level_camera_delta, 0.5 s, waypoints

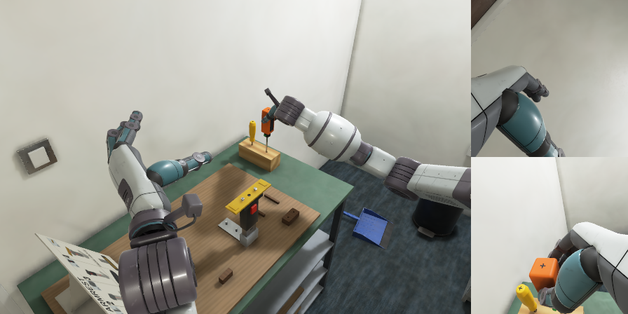R 122 715 1207, -51 71 48, 68 -1 74, 36, tips 21 30 153, 30 85 154, 6 86 154. L -127 332 489, 32 11 94, 87 35 -34, 119, tips 21 13 152, 30 -130 154, 6 -130 154. Camera 968, -2 61 80, 100 3 0

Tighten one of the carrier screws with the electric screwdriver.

R443399332500452500485t503532490i499478494m500488496 L500500500
